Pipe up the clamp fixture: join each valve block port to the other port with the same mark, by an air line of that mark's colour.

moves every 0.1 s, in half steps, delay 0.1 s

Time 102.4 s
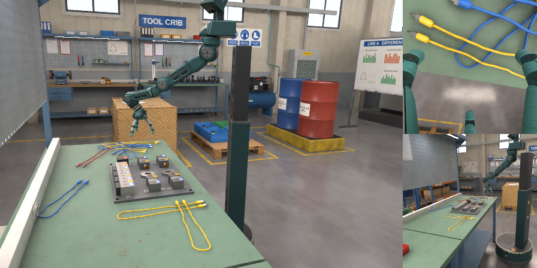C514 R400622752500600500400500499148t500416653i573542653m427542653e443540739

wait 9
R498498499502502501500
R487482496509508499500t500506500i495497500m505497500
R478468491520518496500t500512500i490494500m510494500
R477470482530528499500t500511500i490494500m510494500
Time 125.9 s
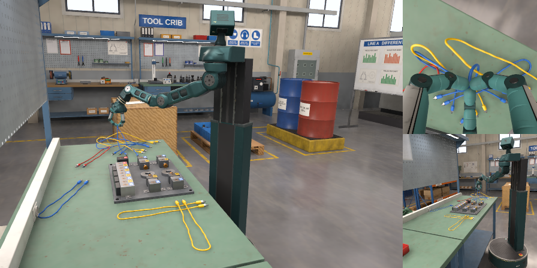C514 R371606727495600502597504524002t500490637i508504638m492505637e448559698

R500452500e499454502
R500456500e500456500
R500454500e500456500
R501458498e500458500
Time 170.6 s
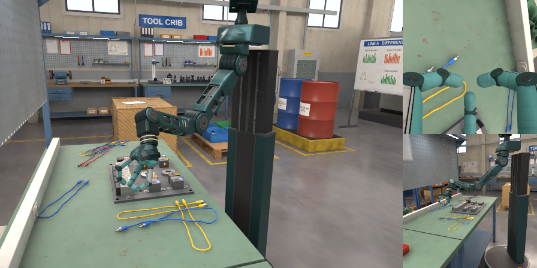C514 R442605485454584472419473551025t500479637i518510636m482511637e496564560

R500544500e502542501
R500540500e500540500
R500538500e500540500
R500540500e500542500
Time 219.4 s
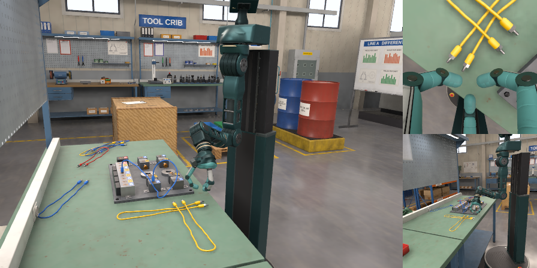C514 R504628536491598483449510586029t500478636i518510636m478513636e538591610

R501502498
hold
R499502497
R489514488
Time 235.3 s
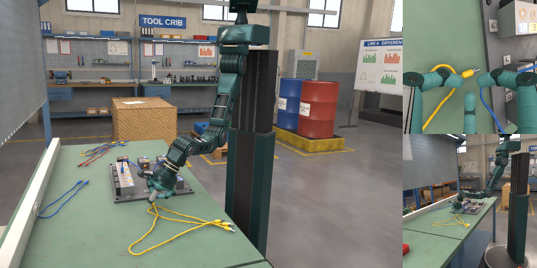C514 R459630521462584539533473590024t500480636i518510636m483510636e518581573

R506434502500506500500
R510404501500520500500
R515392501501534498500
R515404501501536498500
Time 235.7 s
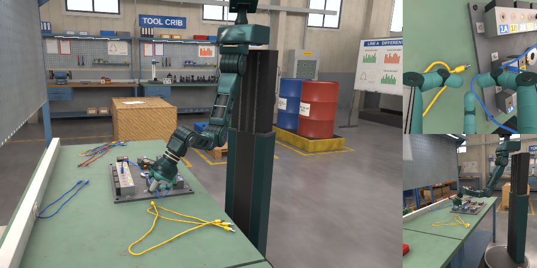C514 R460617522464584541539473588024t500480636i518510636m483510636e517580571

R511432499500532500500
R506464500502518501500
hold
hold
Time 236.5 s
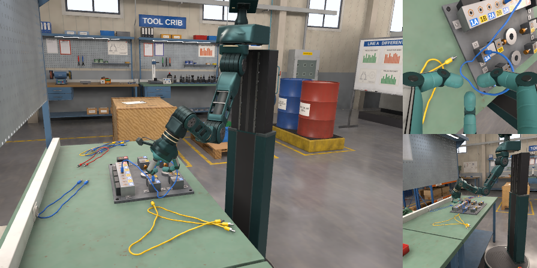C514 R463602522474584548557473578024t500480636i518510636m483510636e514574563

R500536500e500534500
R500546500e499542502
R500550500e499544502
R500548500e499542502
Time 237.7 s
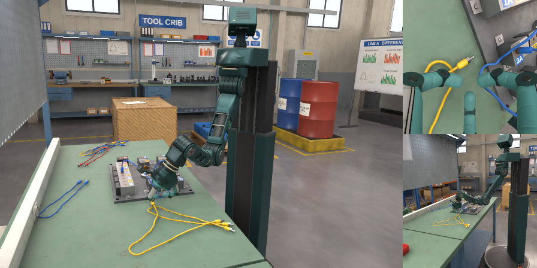C514 R463629522474584548557473578024t500480636i518510636m483510636e515599563

hold
hold
hold
hold
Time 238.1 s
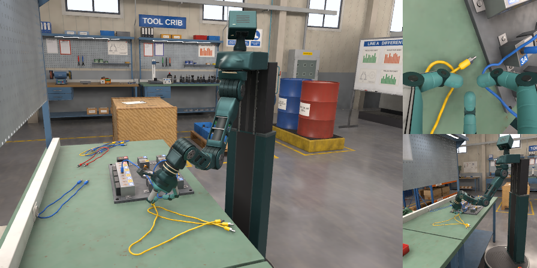C514 R463630522474584548557473578024t500480636i518510636m483510636e514603563

R486512510
R473520518498502499500
R467524523
R470524522
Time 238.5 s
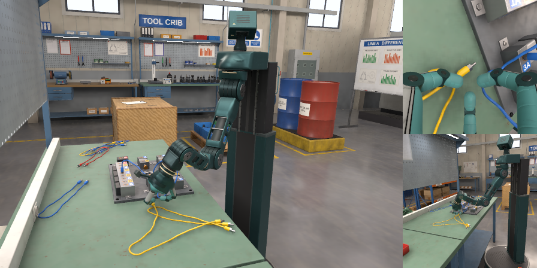C514 R459633525475584548557473577024t500480636i518510636m483510636e513603564

R482522515
R494520504
R500516500
R501510498
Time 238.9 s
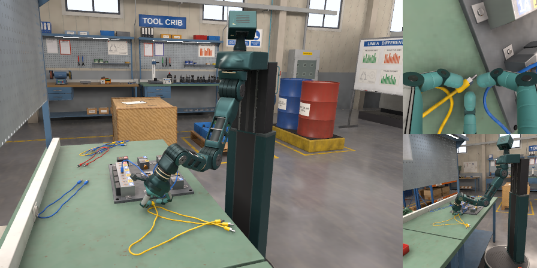C514 R456638527475584548557473577024t500480636i518510636m483510636e512605567

R500504500
hold
hold
R500502500t500505500i496497500m504498500
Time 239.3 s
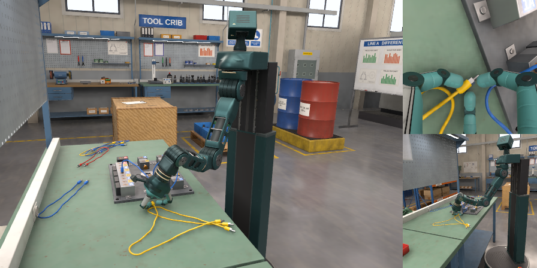C514 R456639527475584548557473577024t500480636i518510636m483510636e512605567

hold
Ri496497500m504498500
Rt500504500i496497500m504498500
Ri496498500m502499500
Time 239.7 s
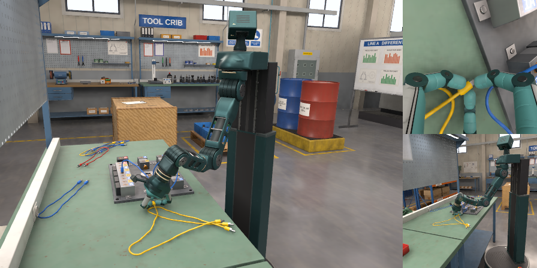C514 R456639527475584548557473577015t500485636i514508637m486508636e512605567

Rt500501498i497498497m503498497
Rt500504496i493496494m508495493
Rt500505495i492496493m510494492
Rt500504497i497498498m508495494
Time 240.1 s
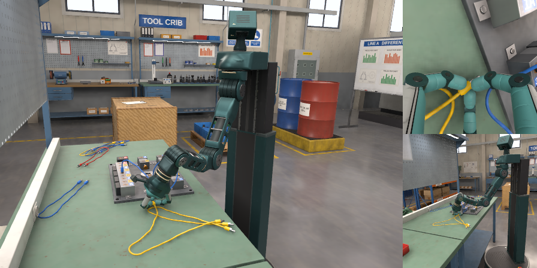C514 R456639527475584548557473577010t500486635i509505633m487507636e512605567

Ri499499500
R500498500
R500492500t500505497m508495494
R498482499
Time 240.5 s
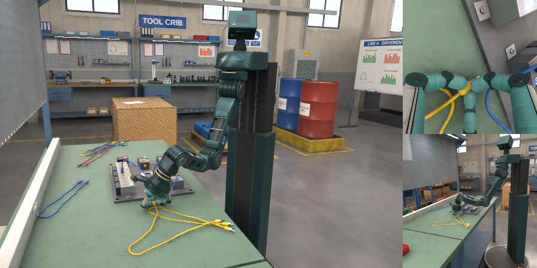C514 R456638527475584548557473577010t500486635i509505633m487507636e512605567

R500474500
R500460500
R500444500498500499500i499500501m508494494
R499424502491500497500m508494493
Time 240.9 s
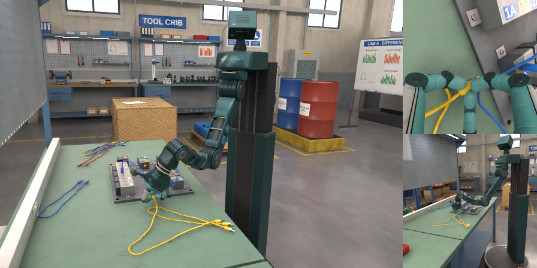C514 R456631527475584547557473578010t500486635i509505633m487507636e512604566

R499402502480498496500i500500501m508494493
R496390507471498493500t500506496i499499500m509493492
R490388518463498490500t500507495i498499499m510492491
R473404537459498489500t500508494i496498499m511491490
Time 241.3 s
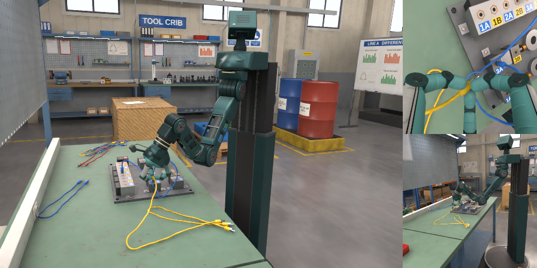C514 R455610527478592531555485582010t500486635i509505634m487507636e506600563

R448430561458498486500m511491490
R433456581461498485500i497498499m511491490
R429478593466498482500m511491490
R431492595467496479500m511491489
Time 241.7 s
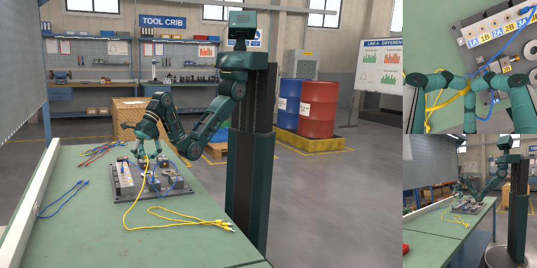C514 R444596541488599502553505585010t500486635i509505634m487507636e490596572

R431496595468494477500t500506495i499499500m509491491
R431500595470496475500i501500502m508492492
R427506594470496475500t500505496i501501502m508492492
R428514590468496477500m508492492
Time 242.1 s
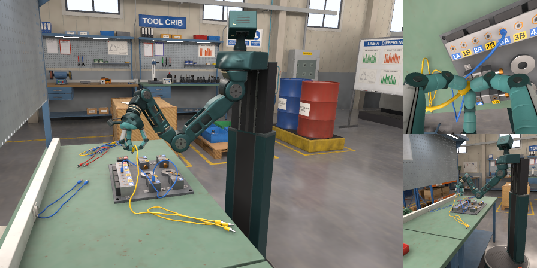C514 R429596561507598479552515584010t500486635i509505634m487507636e477593594

R431526589469496479500m508492492
R443548576472498482500m508492492
R459580554476498484500t500506495m509491491
R478590529483498488500t500507495i500500502m510490490
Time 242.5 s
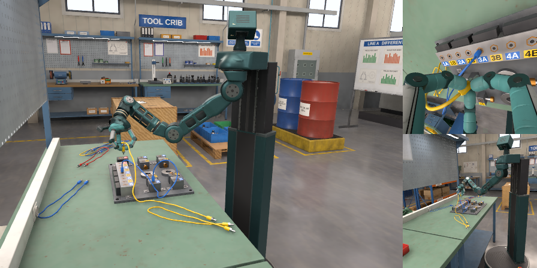C514 R415604578523588458554525581010t500486635i509505634m487507636e470588611

R492576510490498492500t500508494i499499501m511490489
R500550500m511489488
Rt500507494i500500501m510490489
Rt500506495i501501501m509491490
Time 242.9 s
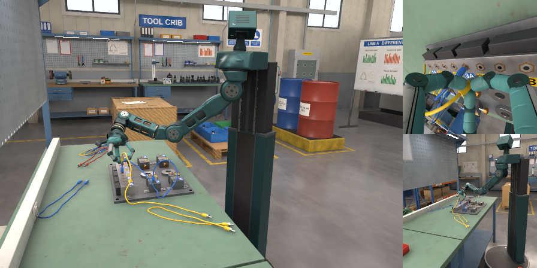C514 R413618580528583453554527580010t500486635i509505635m487507636e471588615

R500500500m508491491
Rm508491491
Rm508491491
Rm508491491
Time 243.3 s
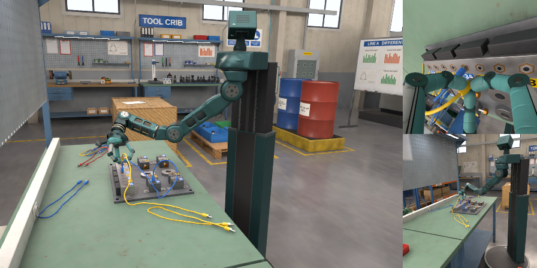C514 R413618580528584453554527580010t500486635i509505634m487507636e471588615

Rm508491491
R501504498499500502500m508491491
R499514496496500505500m508491491
R500520494496500505500m508491491
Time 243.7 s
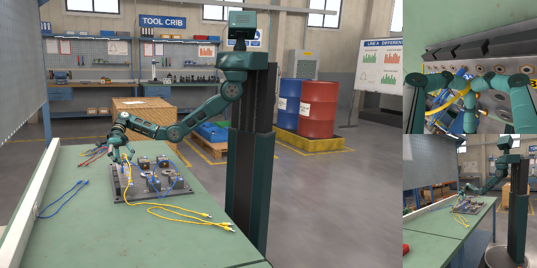C514 R413619580527584452553528580010t500486635i509505634m487507636e471588615

R501518496499500504500i502501502m508491491
R501514498m508491491
R500510500m508491492
Ri501500503m509491491
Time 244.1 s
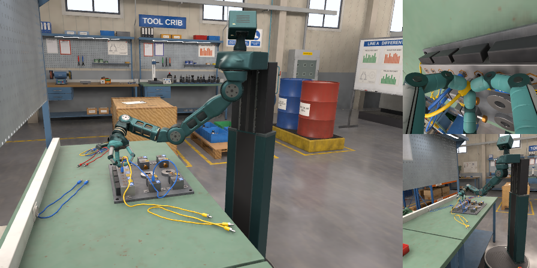C514 R413622579525584451552531579010t500486635i509505633m487507635e473590615

R500508500t500507495i500500503m510490490
Rt500508494i499499502m511489489
R500508500i500500502m511489489
Rm511489489
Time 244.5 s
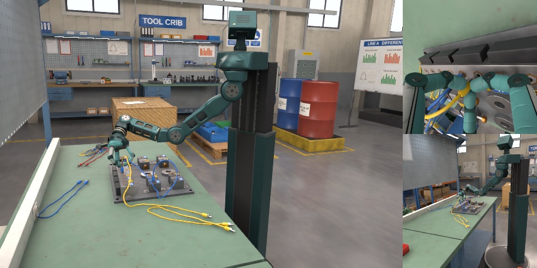C514 R413622579524584451552531579009t500486635i509505633m487507635e473590615

Rm511489489
R500502500i501500503m511489489
R500492500500500500500m511489489
R500490500501500498500m511489489
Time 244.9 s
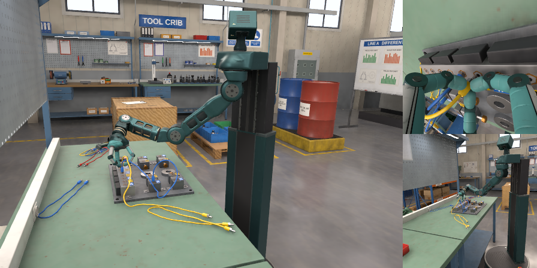C514 R413622579525584451553531579009t500486635i509505634m488507635e472590615

R500496500503500492500t500505496i502501502m507492493
R502504501505500491500m507492492
R501508503t500506496m508492492
R499510502501500498500m507492492
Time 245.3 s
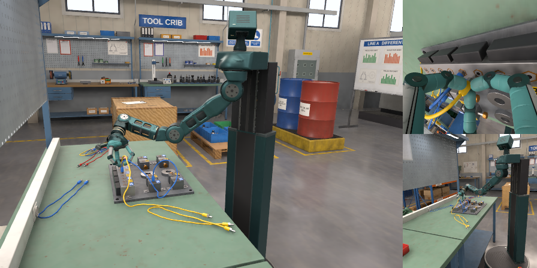C514 R413621579528584453554526580010t500485635i510506635m488507635e471589615

R498510499m507492493
R500510500t500507496i498499500m508491492
Rt500507495i497498498m509491491
Rt500508495i495497498m510490490
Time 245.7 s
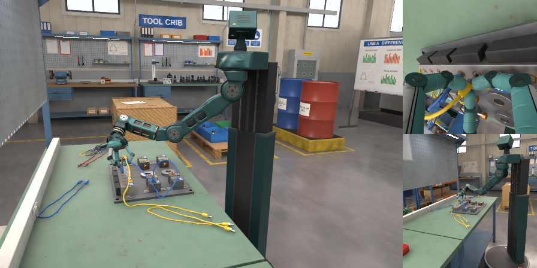C514 R413622579528584453554527580011t500486634i511506636m488507635e471588615

Rm510490490
Rt500507495m510490490
Rm510490491
Rm510490491
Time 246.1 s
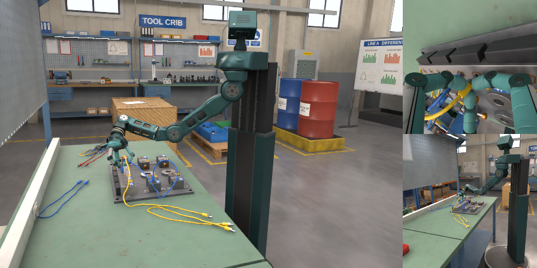C514 R413622580528584453554527580011t500486634i511506636m488507635e471588615

Rm510490490
Rm510490490
R500506500m510490490
R500502500m510490490
Rm510490490
R498502499i497497498m510490490
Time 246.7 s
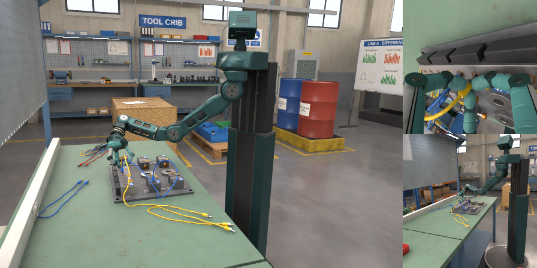C514 R413622580528584453554526580010t500486634i510506636m488507635e471588615

R497504501t500506496i499498499m509490492
R500508500t500507496i497498499m510489490
Rt500508495i498498499m510489490
Ri498498499m510489490
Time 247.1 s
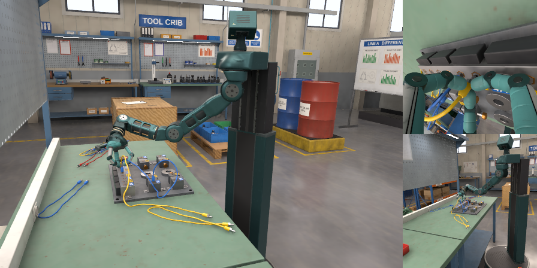C514 R412622580528584453554527580010t500486634i510506635m488507635e470588615

R500508500t500507496i498498499m510489490
Ri498498499m510489490
Ri498498499m510489490
R500502500t500508495i498498499m510489490
R500494500500500500500i499498499m510489490
R500492500501500503500i499498499m510489490
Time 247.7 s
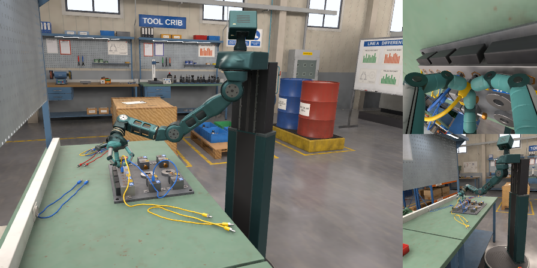C514 R412622580528584453554526580010t500486634i510506635m488507635e470588615

R501494503506500506500t500505497i502500501m507492493
R503498503508500507500i502500501m507492493
Ri501500501m507492493
Ri500499500m507492493
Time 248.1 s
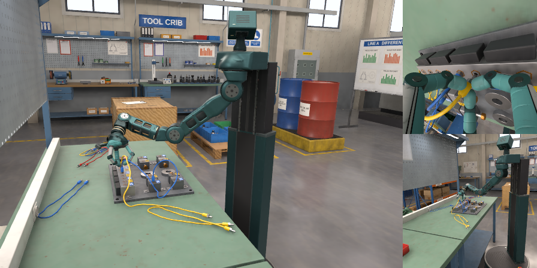C514 R413621580525586456553525581011t500486635i511506635m488507635e472589614

Ri500499500m507492493
Ri500499500m507492493
Ri500499500m507492493
Ri500498500m507492494
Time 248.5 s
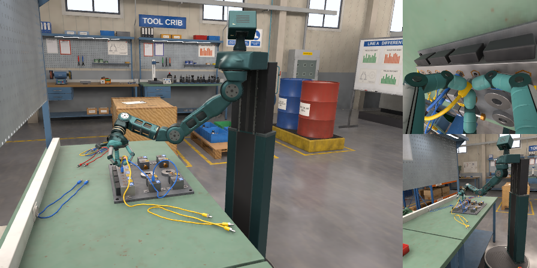C514 R412621580525587457553525581011t500486635i511506636m488507635e472589614

Ri500498500m507492494
Ri500498500m507492494
Ri500498499m507492493
Rt500506496i500498499m507492493
R501500498i500498499m507492493
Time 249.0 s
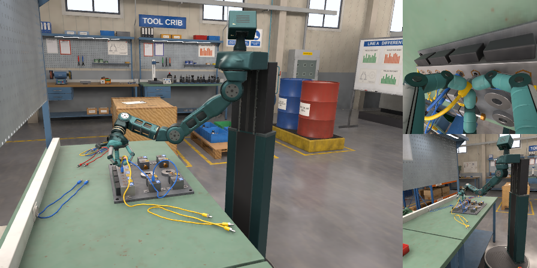C514 R412621580525587457553525581011t500486635i511506636m488507635e472589614

R501502498i500498500m507492493
R501504498i500498500m507492493
R501506498i500498500m507492493
R500506500i500498500m507492493
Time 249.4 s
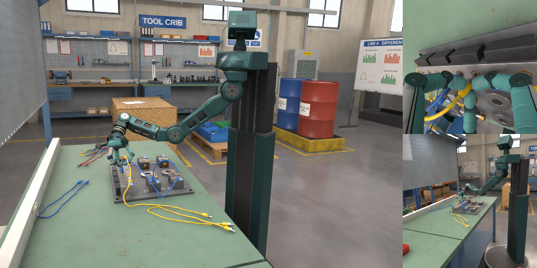C514 R412622580525587457553525581011t500486635i511506635m488507635e472589614

R500506500i500498500m507492493
Ri500498500m507492493
Ri500498500m507492493
R500502500i500498500m507492493
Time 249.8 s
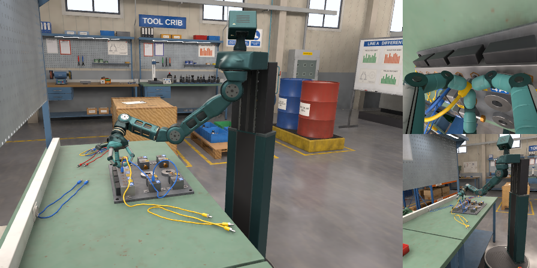C514 R412623580525587457553525581011t500486635i511506635m488507635e472590614

Ri500498500m507492493
Ri500498500m507492493
R500502500502500501500t500507495i498497498m509491491
R499502502506500500500t500508495i496496498m509490491
R497502503512500502500i497496498m509490491
R496502507515500507500i498496499m509490491
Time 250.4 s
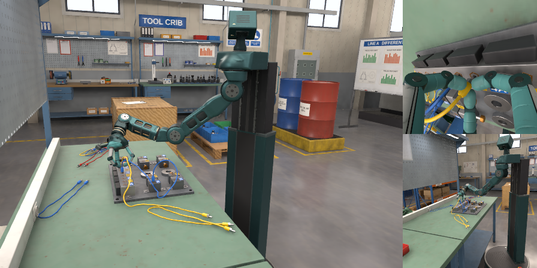C514 R413623580525587458553524582010t500486635i510506635m488507635e472590614

R497504508510500509500t500506496i500498500m509490491
R500506506500500513500t500507495i500498500m509490491
R499508504499500504500i501498500m509490490
R496508499506500487500t500507496i496498496m509490491
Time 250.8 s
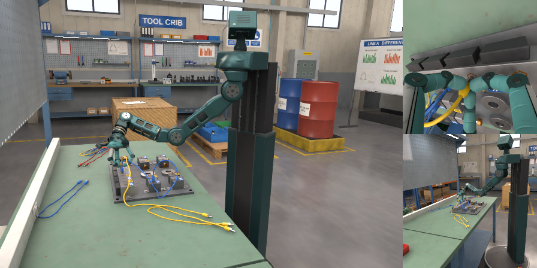C514 R412623581519591464551523583009t500485635i508505634m488507635e474592613

R494506498509500486500i494497494m509491492
R497506503500500500500i497498497m509490491
R501504504495500509500m509490492
R501504504499500504500t500508495m509490491
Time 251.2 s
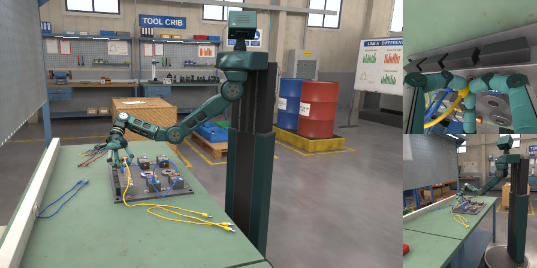C514 R412624581523591466552518584008t500485635i507504632m488507635e472590612

R499504502i499499499m509489490
Rm509489490
Rm509489490
Ri499499500m509489491
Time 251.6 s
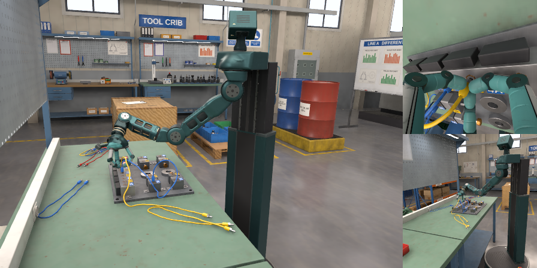C514 R412624581522591465551519584008t500485635i507504632m488507635e472590612

Rm509489490
R500500500m509489490
Ri500499500m509489490
Rm509489490
Rm509489490
Rm509489490
Rm509489490
Ri500499501m510489490
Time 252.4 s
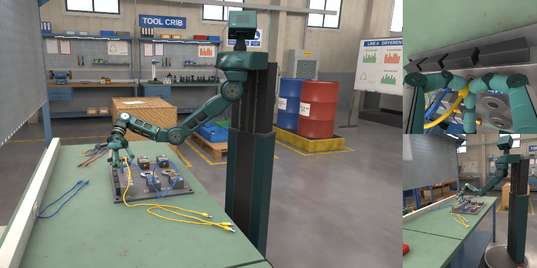C514 R412624581522591465551519583008t500485635i507504633m488507635e472590612

Ri500499501m510489490
Rt500506496m507493493
Rt500502499i500500499m502497498
R500500500504500501500t500499500i500500499m499500500
R501498498514500509500i501501499
R502496494524500516500t500499500
R502496494532500519500
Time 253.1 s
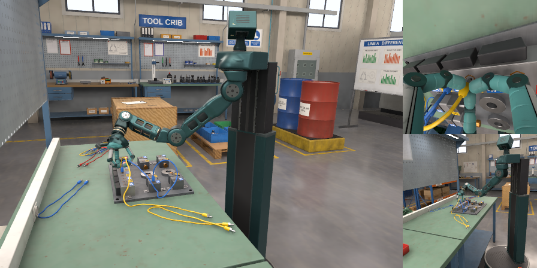C514 R412624581517594472551516585010t500484635i507504632m487508636e473591611

R504496495532500519500
R504494495532500519500
R503496497529500516500
R501498498518500510500
